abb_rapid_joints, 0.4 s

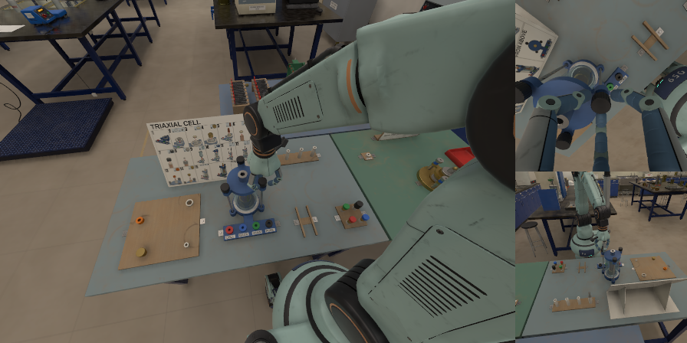R joints -22 3 124 -3 48 -164, 333 133 232, -1 0 -100, -99 -13 1, 34, tips 0 -25 146, 21 12 146, -22 13 146. Torso joints 304. Base. Camera 41 198 718, 56 -9 -82, -16 -99 0
MoveAbsJ [-21.8,3.3,123.8,-2.5,48.1,-164.2], vmax, fine, tool0;
g_MoveTo 33.8;
Set_thumb [0.0,-24.9,146.4];
Set_index [21.4,12.3,146.2];
Set_middle [-21.7,12.6,146.3];
Set_torso [304.4];
Set_base [0.0,0.0,0.0];

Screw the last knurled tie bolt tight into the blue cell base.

MoveAbsJ [-21.8,3.3,123.8,-2.5,48.1,-164.0], vmax, fine, tool0;
g_MoveTo 11.2;
Set_thumb [0.0,-18.0,146.4];
Set_index [15.0,9.0,146.3];
Set_middle [-14.6,8.1,144.9];
Set_base [0.0,0.1,0.0];
